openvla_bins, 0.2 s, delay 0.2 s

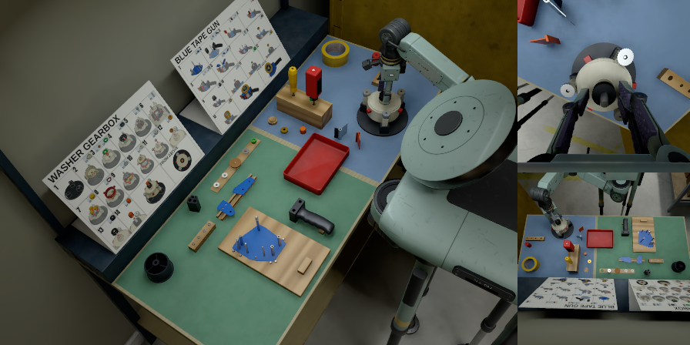R 420 -263 1667, 9 58 81, 8 -81 58, 48. Base. Camera 1343, -10 -59 -80

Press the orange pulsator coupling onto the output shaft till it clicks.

121 118 101 126 125 124 102 128 128 128
